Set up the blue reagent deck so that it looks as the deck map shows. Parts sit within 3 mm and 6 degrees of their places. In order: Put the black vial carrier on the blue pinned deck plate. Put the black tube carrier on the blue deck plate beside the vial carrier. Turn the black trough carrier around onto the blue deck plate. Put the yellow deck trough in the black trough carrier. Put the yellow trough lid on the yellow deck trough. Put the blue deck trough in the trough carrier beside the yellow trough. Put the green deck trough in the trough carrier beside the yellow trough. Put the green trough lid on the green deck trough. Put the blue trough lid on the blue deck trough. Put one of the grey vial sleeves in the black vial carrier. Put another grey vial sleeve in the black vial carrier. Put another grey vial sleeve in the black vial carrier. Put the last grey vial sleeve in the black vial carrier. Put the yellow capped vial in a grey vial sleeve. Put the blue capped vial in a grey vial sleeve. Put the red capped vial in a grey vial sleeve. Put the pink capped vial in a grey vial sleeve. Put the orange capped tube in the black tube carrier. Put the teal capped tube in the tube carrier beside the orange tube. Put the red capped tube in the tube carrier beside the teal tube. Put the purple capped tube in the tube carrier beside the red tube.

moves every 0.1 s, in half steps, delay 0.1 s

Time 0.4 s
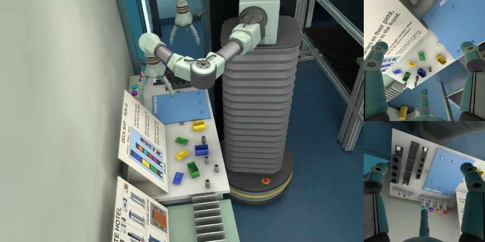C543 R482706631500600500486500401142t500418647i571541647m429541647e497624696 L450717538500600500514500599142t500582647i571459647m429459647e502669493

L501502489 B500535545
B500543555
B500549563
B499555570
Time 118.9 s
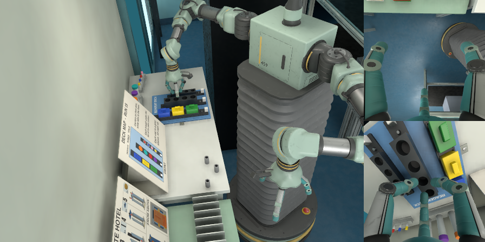C543 R466757582502600500421501439029t500478647i520511646m480511647e491669641 L554717391500600500442500582142t500582647i571459647m429459647e624669393

R546498375
R545496373500504500500
R545496373
R545498373
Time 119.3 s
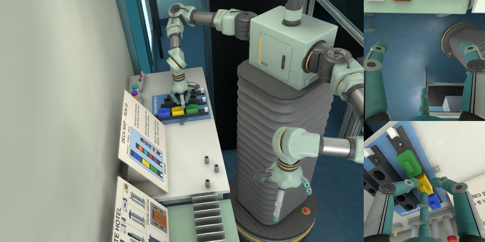C543 R474757559501600499420501440029t500478647i520511646m480511647e476670624 L554717391500600500442500582142t500582647i571459647m429459647e624669393

R545498373498502501500
R545498373498504501500
R544496374e462500345
R544496374
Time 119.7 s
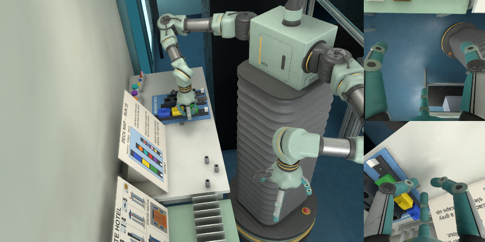C543 R481757536501600500419501441029t500478647i520511646m480511647e465671600 L554717391500600500442500582142t500582647i571459647m429459647e624669394

R544496374500502500500
R544498376
R544500376
R544506376498502501500
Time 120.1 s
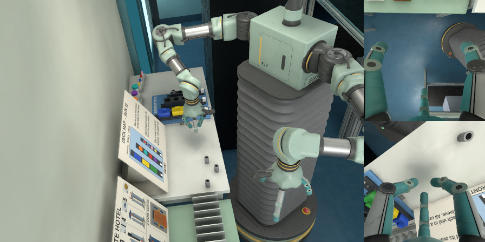C543 R488757513501600500418501443029t500478647i520511646m480511647e461671572 L554717391500600500442500582142t500582647i571459647m429459647e624669394

R543524383
R538544393
R530552418
R521546445
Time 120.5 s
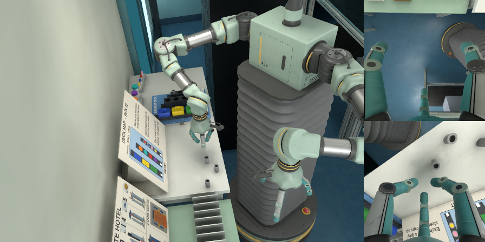C543 R496761491501600500418501443029t500478647i520511646m480511647e465674549 L554717391500600500442500582142t500582647i571459647m429459647e624669394

R511528472
hold
hold
hold
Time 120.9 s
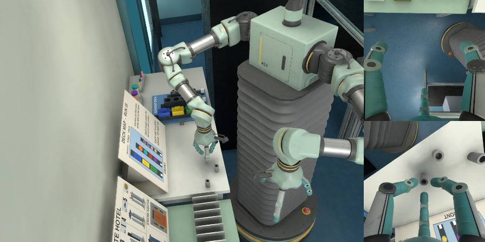C543 R498767483501600500418501443029t500478647i520511646m480511647e468680541 L554717391500600500442500582142t500582647i571459647m429459647e624669394

hold
hold
hold
R500498504
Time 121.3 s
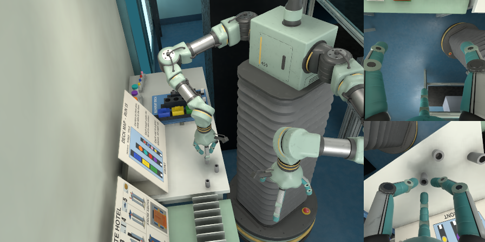C543 R498767483501600500418500443029t500478647i520511646m480511647e468680541 L554717391500600500442500582142t500582647i571459647m429459647e624669394

hold
hold
hold
hold
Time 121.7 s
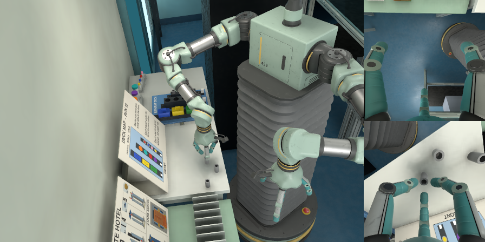C543 R498767484501600500418500443029t500478647i520511646m480511647e468680541 L554717391500600500442500582142t500582647i571459647m429459647e624669394

R500504504501500502500
R498512507
R498526507
R500534504
R501532504
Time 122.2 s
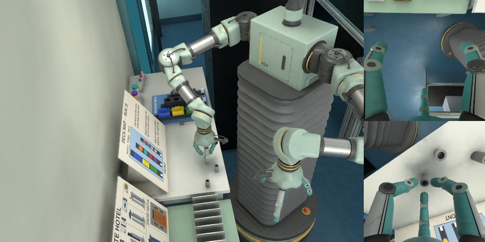C543 R498770484500600500418500443029t500478647i520511646m480511647e468681541 L554717391500600500442500582142t500582647i571459647m429459647e624669394

R501524504
hold
R501504502
hold
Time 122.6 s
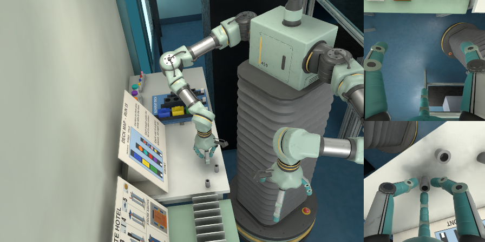C543 R498775484500600500418500443029t500478647i520511646m480511647e469685541 L554717391500600500442500582142t500582647i571459647m429459647e624669394

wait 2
Rt500504500i497498500m504498500
Rt500505500i496498500m505497500
Rt500505500i496498500m505497500
Rt500505500i496498500m505497499
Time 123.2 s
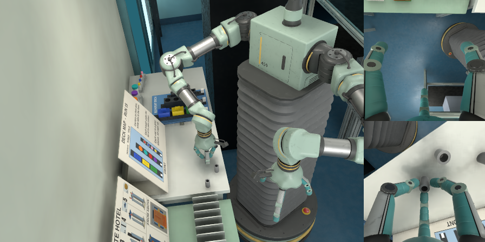C543 R498775484500600500418500443023t500481647i518510646m483510647e469685541 L554717391500600500442500582142t500582647i571459647m429459647e624669394

Rt500505500i496498500m505497499
Rt500501500i499500500m501500500
Rt500503498i496497497m505497497
Rt500506496i492495495m510494494
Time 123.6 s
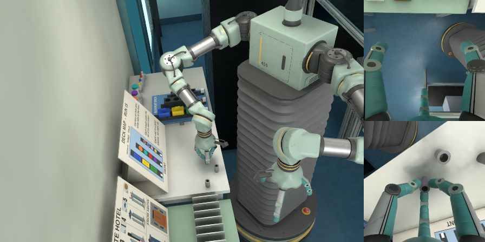C543 R498775484500600500418500443017t500484647i515509647m486508647e469685541 L554717391500600500442500582142t500582647i571459647m429459647e624669394

R500496504m509495495
R500484506
R498466511
R494438528i493497497
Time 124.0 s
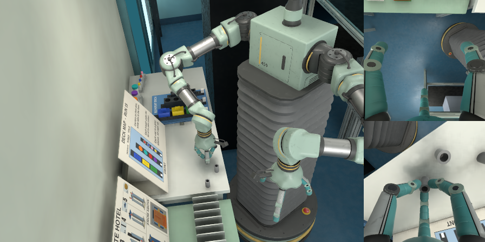C543 R498774484500600500418500443016t500484646i515508646m487508646e469685541 L554717391500600500442500582142t500582647i571459647m429459647e624669394

R489414549500502500500
R483406573
R479412590500504500500
R475432606500504500500
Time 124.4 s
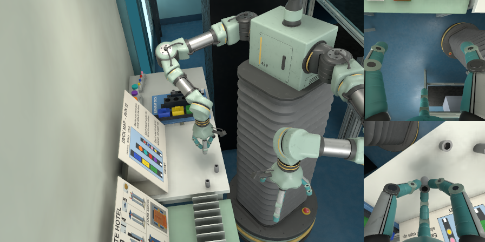C543 R496761491500600500417500444016t500485646i515508646m487508646e465674548 L554717391500600500442500582142t500582647i571459647m429459647e624669394

R470452617500506500500e481468619
R468474624502506499500e488486629
R467488626502508499500
R468496628502510499500
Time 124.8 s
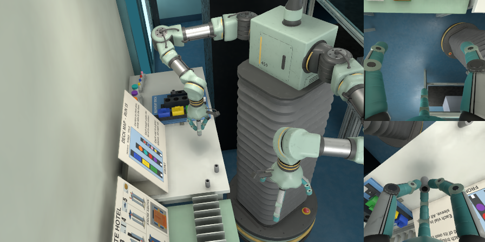C543 R491752511500600499416499446016t500485646i515508646m487508646e461667569 L554717391500600500442500582142t500582647i571459647m429459647e624669394

R471500629500510500500
R470498627500510500500
R470498627500512500500
R468498628502512499500
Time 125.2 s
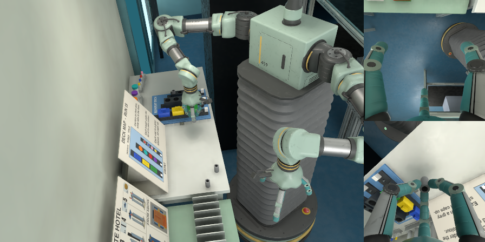C543 R486752533500600499413500451016t500485646i515508646m487508646e464667595 L554717391500600500442500582142t500582647i571459647m429459647e624669394

R469500630502512499500
R470498627503512501500
R470498627501512502500i492497497m507494496
R469498626501512502500
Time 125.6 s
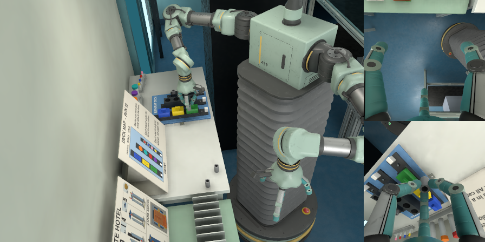C543 R480752556500600500409500458016t500485646i515508646m487508646e475667621 L554717391500600500442500582142t500582647i571459647m429459647e624669394

R468498628500510500500
R467498626500508500500
R469498626500508500500e600512581
R469498626
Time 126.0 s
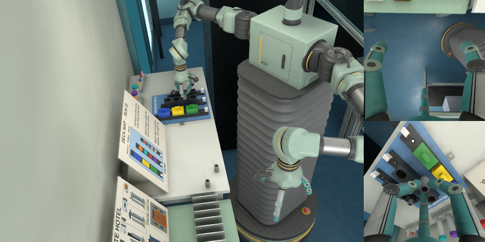C543 R474752578500600499407500464016t500484646i514509646m486507646e492668642 L554717391500600500442500582142t500582647i571459647m429459647e624669394

R470498623503506501500i494496497m509496496
R474496611
R478498594503504501500
R485502561
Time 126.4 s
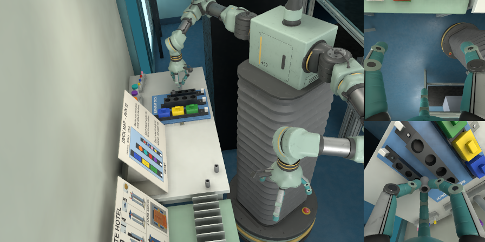C543 R469752600500600500405500468016t500484646i514508646m486507646e509670654 L554717391500600500442500582142t500582647i571459647m429459647e624669393

R491508533
R500528511500500500500
R501548504e484506491
R503554501e479506489
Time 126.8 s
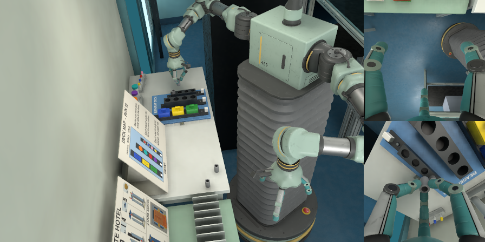C543 R467754608500600500405500468016t500484646i514508646m486507646e513670656 L554717391500600500442500582142t500582647i571459647m429459647e624669393

R503546501e481506490
R502526499
hold
hold
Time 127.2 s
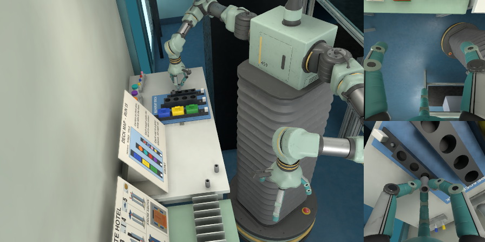C543 R467763608500600500405500468016t500484646i514508646m486507646e510671654 L554717391500600500442500582142t500582647i571459647m429459647e624669393

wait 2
R503498501
hold
R504500499
R506500498
R507500495497500499500
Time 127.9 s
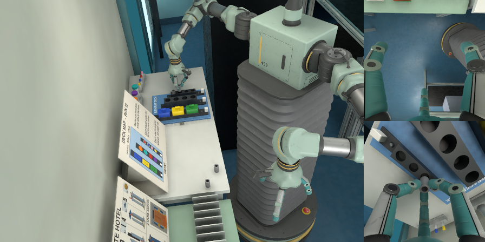C543 R467763608500600500405500468016t500484646i514508646m486507646e510671654 L554717391500600500442500582142t500582647i571459647m429459647e624669393

R506502498
R504506499e487490494
R503510501
R502510499
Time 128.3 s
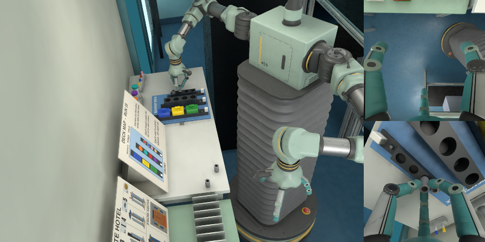C543 R468764607500600499405500469016t500484646i514508646m486507646e509671654 L554717391500600500442500582142t500582647i571459647m429459647e624669393

R502510499
R502510499
R503512501
R503512501
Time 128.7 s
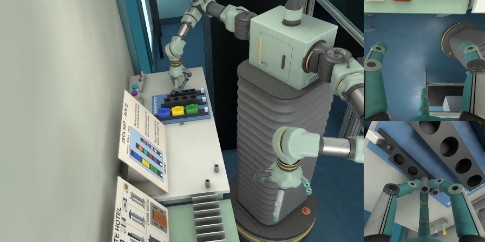C543 R467766607500600499405500468016t500484646i514508646m486507646e507670653 L554717391500600500442500582142t500582647i571459647m429459647e624669393

R503512501
R503510501
R503510501
R502510499
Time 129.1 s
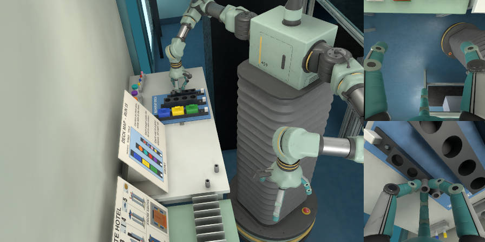C543 R467769607500600499405500468016t500484646i514508646m486507646e506670652 L554717391500600500442500582142t500582647i571459647m429459647e624669393

R502508499
R502504499
R503500501
hold
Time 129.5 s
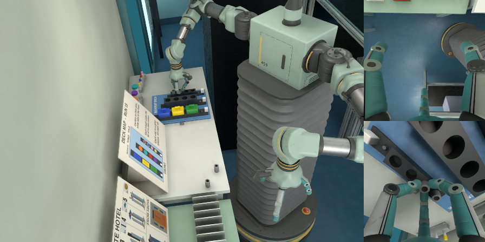C543 R467770607500600499405500468016t500485646i514508646m486507646e505670651 L554717391500600500442500582142t500582647i571459647m429459647e624669393

hold
R503498501t500503499i496498498m504497498
R503496501t500499500i499500500m500499500
R503494501t500498500i501501500m499501500
R503492501t500497500i502501500m498501500
R502480499t500497500i503502500m497502500
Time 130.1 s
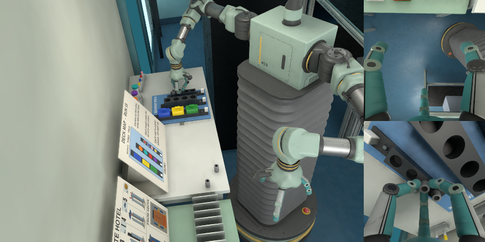C543 R468770607500600499405500468018t500483646i515509646m485508647e505670651 L554717391500600500442500582142t500582647i571459647m429459647e624669393

R502464499t500497500i503502500
R502440499t500497500i502501500m497502500
R502428499m498502500
R503438497i501500500
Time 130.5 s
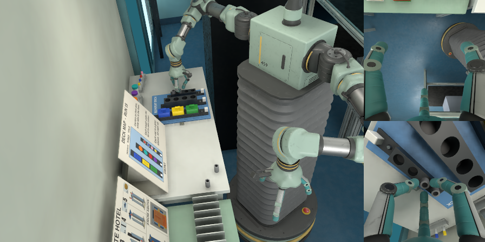C543 R468765607500600499405500468025t500479646i518511646m482510647e508670653 L554717391500600500442500582142t500582647i571459647m429459647e624669393

R505462492m499501500
R512484470
R518494442i501501500
R529496407500498500500
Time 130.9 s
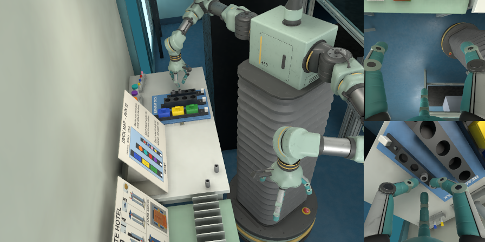C543 R468757606500600499405500469028t500478646i519511646m481511647e511669654 L554717391500600500442500582142t500582647i571459647m429459647e624669393

R536498388502496499500
R542498375500494500500
R542498370500494500500
R542496370500494500500
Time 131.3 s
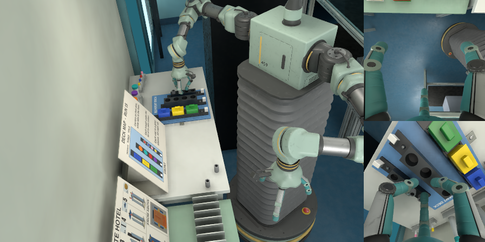C543 R473757588500600500406500467029t500478646i520511646m481511647e498669647 L554717391500600500442500582142t500582647i571459647m429459647e624669393

R543496372500492500500
R543496372500490500500e400510380
R543498372499490498500e405508365
R542498370500490500500
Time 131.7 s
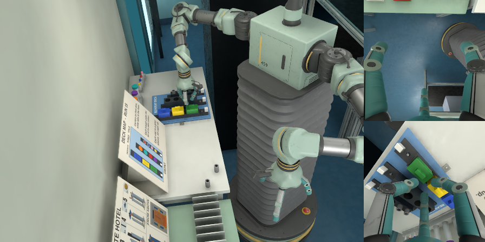C543 R480757564500600500407500462029t500478646i520511646m481511647e481671630 L554717391500600500442500582142t500582647i571459647m429459647e624669393

R543498372500490500500
R543496372498488501500
R543496372497488499500
R544498374499488498500
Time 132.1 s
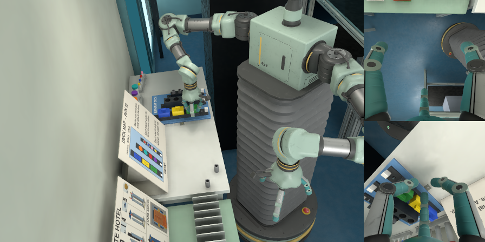C543 R487757541500600500410500456029t500478646i520511646m481511647e466673603 L554717391500600500442500582142t500582647i571459647m429459647e624669394

R541498373500490500500
R541498373500490500500
R541498373498490501500
R542498375498490501500
